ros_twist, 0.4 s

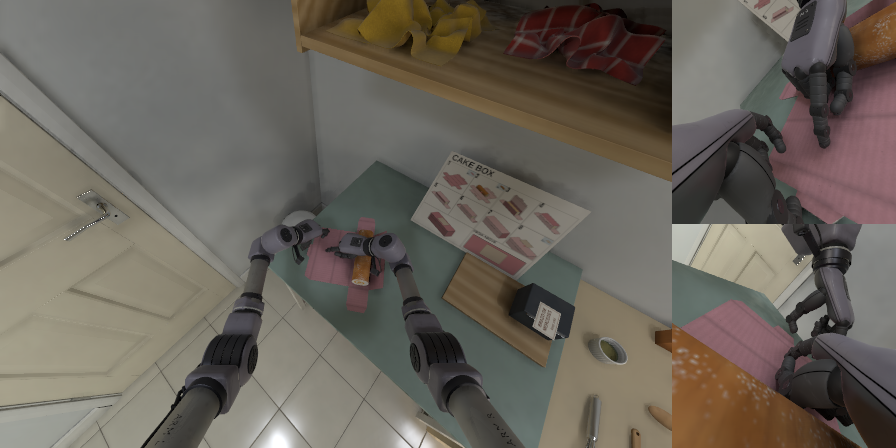R 603 -31 -7, 19 19 -96, 29 92 24, 0, tips 32 78 94, 27 113 120, 5 40 64, -11 37 59, -27 36 55. L 647 82 21, 19 0 -98, -64 76 -12, 33, tips 15 -14 111, 24 -79 112, 5 -44 74, -11 -40 66, -27 -38 60. Base. Head 0 57. Camera 230 0 787, 54 0 -84, 0 -100 0

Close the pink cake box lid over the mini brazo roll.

right_twist: {linear: {x: 0.000, y: 0.000, z: 0.000}, angular: {x: 0.00, y: 0.00, z: 0.00}}
right_gripper: {position: 0.000}
right_thumb: {thumb_x: 0.000, thumb_y: 0.000, thumb_z: 0.000}
right_index: {index_x: 0.000, index_y: -0.008, index_z: -0.001}
right_middle: {middle_x: 0.000, middle_y: 0.000, middle_z: 0.000}
right_ring: {ring_x: 0.000, ring_y: 0.000, ring_z: 0.000}
right_little: {little_x: 0.000, little_y: 0.000, little_z: 0.000}
left_twist: {linear: {x: 0.003, y: 0.017, z: -0.013}, angular: {x: 0.00, y: 0.00, z: 0.00}}
left_gripper: {position: 0.034}
left_thumb: {thumb_x: 0.000, thumb_y: 0.000, thumb_z: 0.000}
left_index: {index_x: 0.000, index_y: 0.000, index_z: 0.000}
left_middle: {middle_x: 0.000, middle_y: 0.000, middle_z: 0.000}
left_ring: {ring_x: 0.000, ring_y: 0.000, ring_z: 0.000}
left_little: {little_x: 0.000, little_y: 0.000, little_z: 0.000}
cmd_vel: {linear: {x: 0.000, y: 0.000}, angular: {z: 0.000}}
head: {pan: 0.00, tilt: 0.00}
